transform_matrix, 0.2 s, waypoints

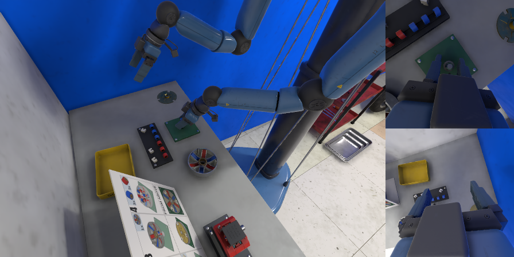R 590 -260 265, 61 -5 -79, -9 -100 0, 94. L 467 -145 39, 42 -40 -82, -69 -72 0, 40. Base. Camera 681 405 681, -29 -58 -76, -90 43 1
right matrix: 0.785 -0.086 0.614 0.590 -0.069 -0.996 -0.052 -0.260 0.616 -0.002 -0.788 0.265; gripper: 0.094
left matrix: 0.588 -0.691 0.420 0.467 -0.566 -0.722 -0.397 -0.145 0.578 -0.004 -0.816 0.039; gripper: 0.040
base: 0.000 0.000 0.000

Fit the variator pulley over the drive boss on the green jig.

right matrix: 0.787 -0.086 0.610 0.590 -0.069 -0.996 -0.052 -0.260 0.613 -0.001 -0.790 0.265
left matrix: 0.588 -0.692 0.419 0.469 -0.563 -0.722 -0.402 -0.141 0.581 0.001 -0.814 0.071
